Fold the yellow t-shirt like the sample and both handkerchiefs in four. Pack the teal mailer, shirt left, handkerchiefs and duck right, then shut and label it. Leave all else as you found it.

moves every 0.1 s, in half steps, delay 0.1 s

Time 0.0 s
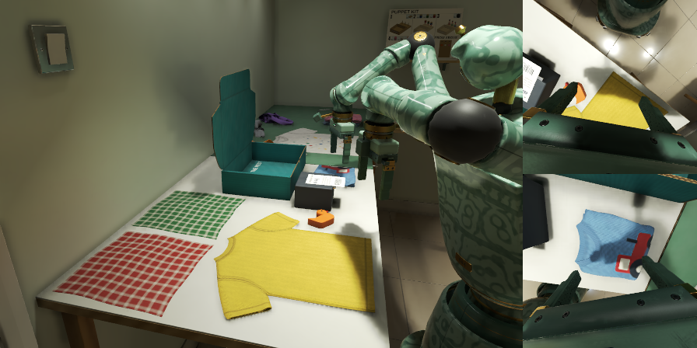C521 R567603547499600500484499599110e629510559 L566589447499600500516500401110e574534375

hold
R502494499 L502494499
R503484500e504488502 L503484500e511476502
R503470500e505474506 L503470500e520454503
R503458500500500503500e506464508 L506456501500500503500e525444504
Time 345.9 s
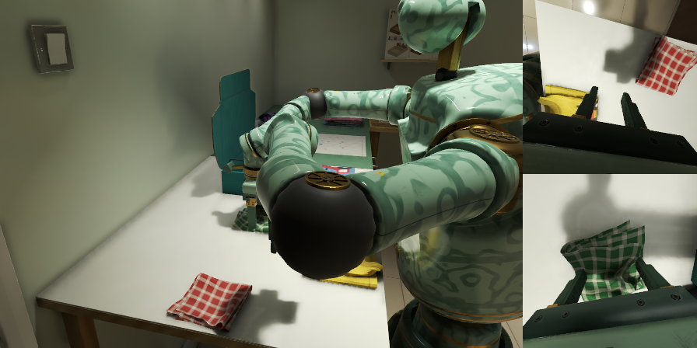C521 R496622469500600501525499597094e541551524 L512598392500600500403500525042e515542320

R503502508
hold
hold
hold
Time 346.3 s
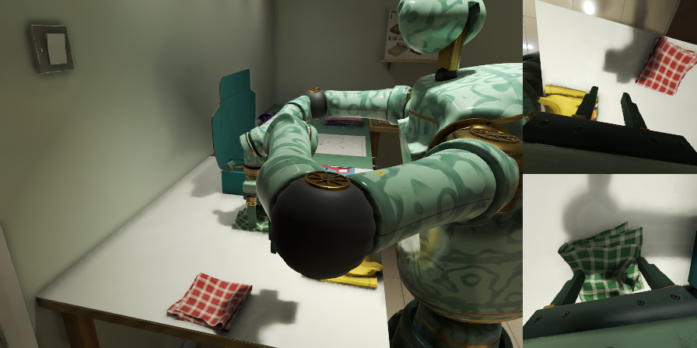C521 R497622470500600501525499597094e542551524 L512598392500600500403500525042e515542320

R502498503
R502490503503500500503
R502480503
R502470503502502499494
R500466503
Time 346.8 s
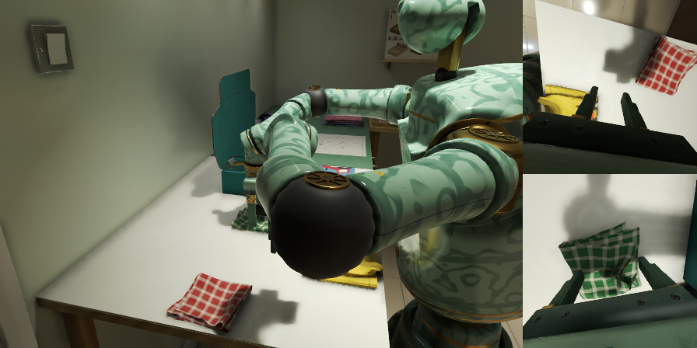C521 R497618471500600502526498597089e542548525 L512598392500600500403500525042e515542320

R494464502502500499493
R490466503
R488468501
R490474500
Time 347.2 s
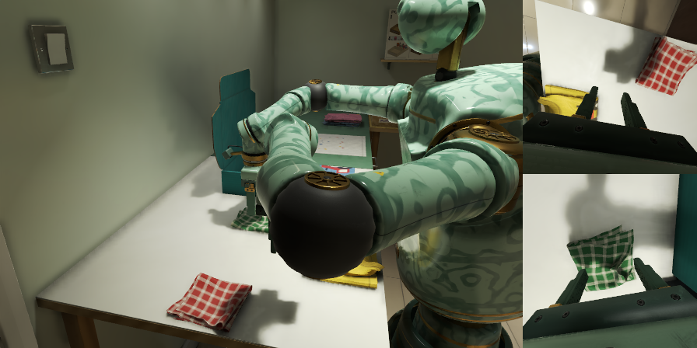C521 R495611471501600503525497597082e542544524 L512598392500600500403500525042e515542320

R493482500
hold
R500498500500500500497
hold
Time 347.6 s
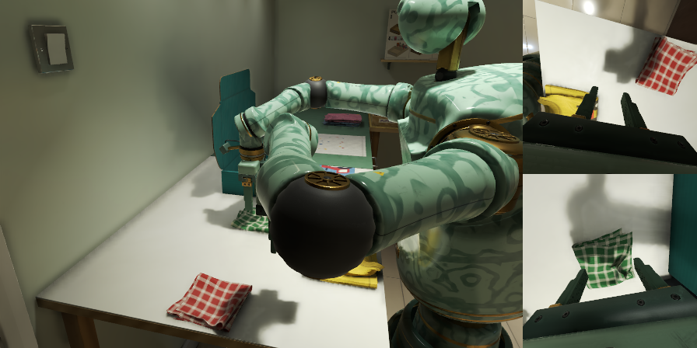C521 R494609471501600503525497597082e541543524 L512598392500600500403500525042e515542320

hold
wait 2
R501498502500498500500
R501498502500494500500
R503500500498488501497
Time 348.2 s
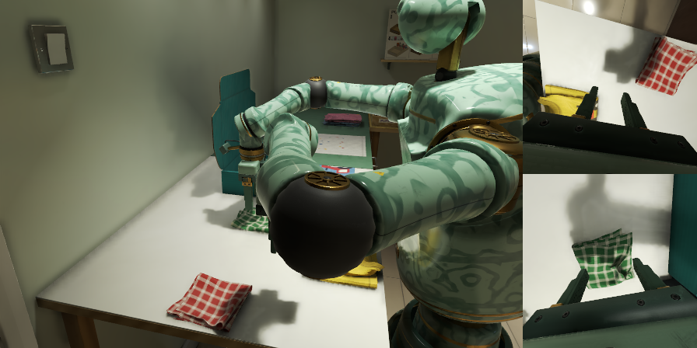C521 R494609471501600503522497597077e541543524 L512598392500600500403500525042e515542320

R504500502498484501500
R504500505500478500497
R504498505499472498492
R505498504499468498500
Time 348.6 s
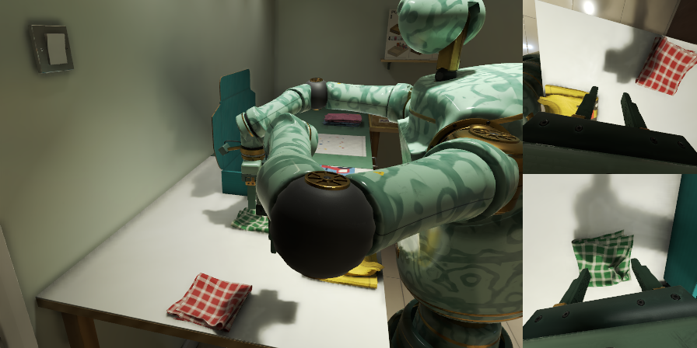C521 R495609472500600502508498600068e542544525 L512598392500600500403500525042e515542320

R505500504499466498496
R505500504497464500500
R506500505498464501495
R505500506500464500500
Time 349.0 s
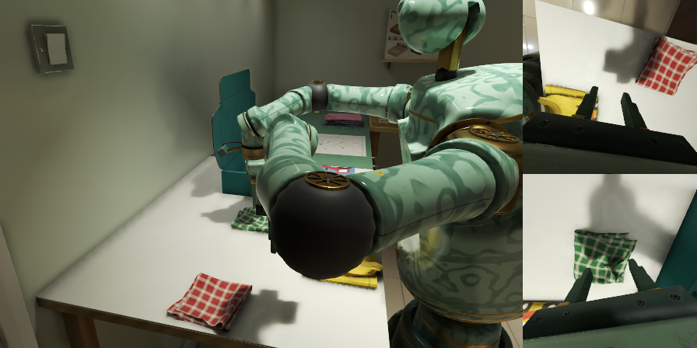C521 R496609473499600501479499598059e543547527 L512598392500600500403500525042e515542320

R505500504499464498495
R505500504499464498500
R506500505499464498496
R506498505497464500500
